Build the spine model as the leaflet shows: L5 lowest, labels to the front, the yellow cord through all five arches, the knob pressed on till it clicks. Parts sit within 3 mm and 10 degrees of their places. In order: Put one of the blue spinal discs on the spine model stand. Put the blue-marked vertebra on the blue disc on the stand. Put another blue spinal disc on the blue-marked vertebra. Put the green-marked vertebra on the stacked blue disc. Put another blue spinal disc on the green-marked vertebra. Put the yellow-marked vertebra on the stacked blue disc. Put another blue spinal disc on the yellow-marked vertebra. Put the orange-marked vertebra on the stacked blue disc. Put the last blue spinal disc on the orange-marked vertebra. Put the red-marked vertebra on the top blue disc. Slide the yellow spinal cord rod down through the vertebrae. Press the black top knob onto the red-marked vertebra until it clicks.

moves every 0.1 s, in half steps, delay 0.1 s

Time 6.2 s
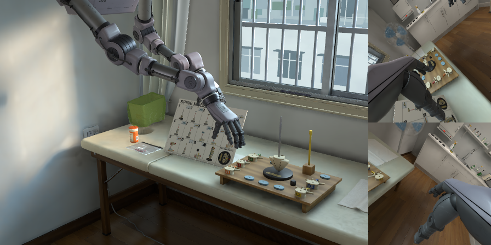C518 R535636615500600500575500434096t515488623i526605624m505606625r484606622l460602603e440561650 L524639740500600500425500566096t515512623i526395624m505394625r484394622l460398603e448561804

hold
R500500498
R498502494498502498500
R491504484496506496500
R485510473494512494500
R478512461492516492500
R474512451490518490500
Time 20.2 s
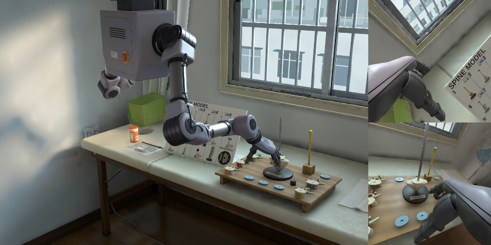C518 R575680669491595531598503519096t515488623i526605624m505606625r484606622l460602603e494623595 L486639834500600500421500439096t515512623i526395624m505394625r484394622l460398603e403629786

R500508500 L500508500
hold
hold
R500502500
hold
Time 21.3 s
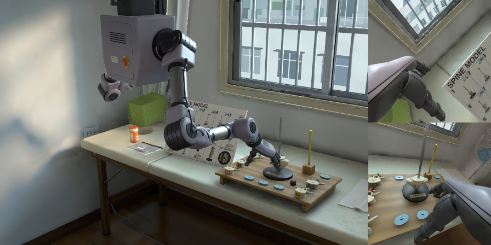C518 R575682669491595531598503519096t515488623i526605624m505606625r484606622l460602603e494624595 L486641834500600500421500439096t515512623i526395624m505394625r484394622l460398603e403630786

E357490
E346489
E344488
E352489
E370490
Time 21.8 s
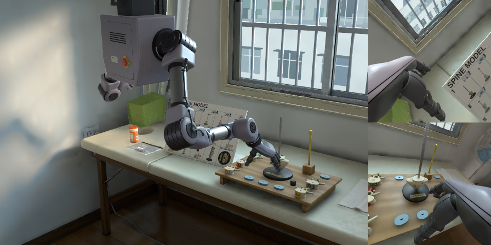C518 R575682669491595531598503519096t515488623i526605624m505606625r484606622l460602603e494624595 L486641834500600500421500439096t515512623i526395624m505394625r484394622l460398603e403630786

E397493
E430495
hold
hold
hold
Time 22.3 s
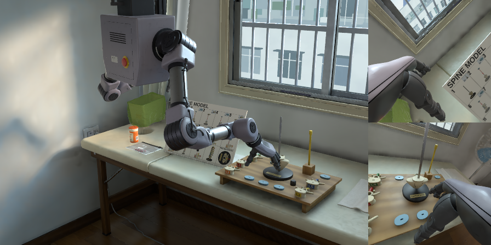C518 R575682669491595531598503519096t515488623i526605624m505606625r484606622l460602603e494624595 L486641834500600500421500439096t515512623i526395624m505394625r484394622l460398603e403630786

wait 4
Rm500499500
Rm500488501r501494501l500499500
Rm500457488r503467498l504482506
Ri500499500m500443464r505439474l510452499
Rm500458455r504447453l512440473
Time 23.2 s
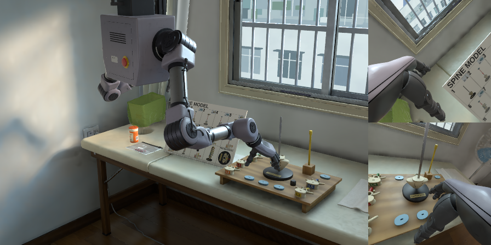C518 R575682669491595531598503519087t515488623i526605624m505574619r486582622l463589608e494624595 L486641834500600500421500439096t515512623i526395624m505394625r484394622l460398603e403630786

Rm500482467r501473451l508460454
Rr500494472l502486461
Rm500498493
Rr500500496l500500494
R502510500t500503501i499493501m500500497 L495498492
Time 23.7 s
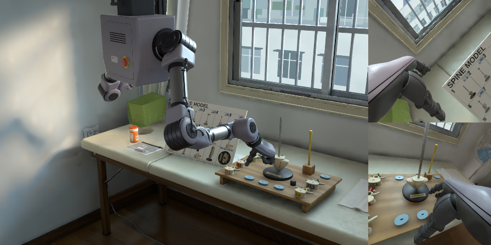C518 R575682669491595531598503519071t515488623i526604624m505543576r489540568l473537561e494624595 L486641834500600500421500439096t515512623i526395624m505394625r484394622l460398603e403630786

R506530498t500506501i499489501 L488492475
R510550497t500509501i499488501 L480492455
R512560497500498500500t500510501i499490497 L477500438
R512560495500498498500t500510499i499490492 L480516425
R510548495t500511494i499490488 L486536423
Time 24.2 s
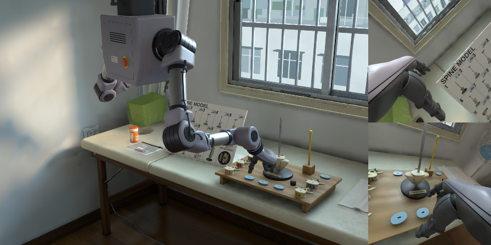C518 R577693668490594531598503520052t515499625i524588624m505543574r489540566l473537560e492630602 L482640823500600501421500439096t515512623i526395624m505394625r484394622l460398603e398633777

R508536495t500511489 L486556427
R504524498500500500500t500510486i500496493 L483570435
R500514498t500507495i500498499 L474574446
Rt500510501i499488495m500500498r500500498l500500498 L462574453
Rt500500497i500499498m500501500r500499500l500501500 L452570454
